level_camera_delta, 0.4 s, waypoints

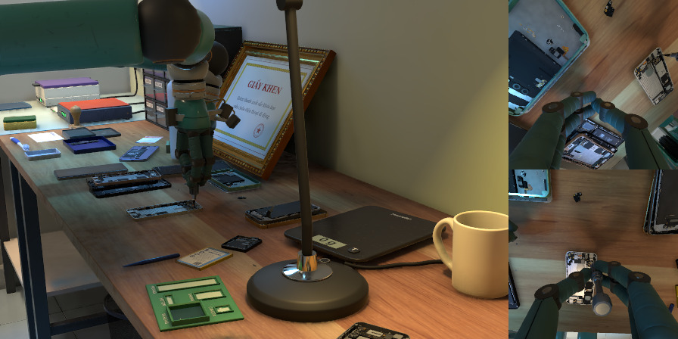R -119 327 1235, 0 100 0, 54 -1 -84, 3, tips 0 -10 145, 12 10 146, -12 12 146. L -137 354 1381, -20 95 -23, -34 -29 -90, 0, tips 0 6 145, 12 -4 146, -12 -3 146. Base. Camera 391, -1 25 97, 100 2 0

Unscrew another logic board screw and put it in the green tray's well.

R500501500500500500497t500515493i500492497m500484493 L500500500t500498499i500502499m500502500 B500500500
